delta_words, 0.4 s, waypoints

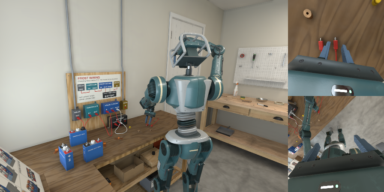R 324 16 1363, 0 100 0, 97 0 26, 110. L 56 624 1479, -23 93 -28, -78 0 62, 36. Base. Camera 654, 1 22 97, 100 -3 0

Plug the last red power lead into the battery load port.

R right 0 L down 13 tipaway 0 B500500500
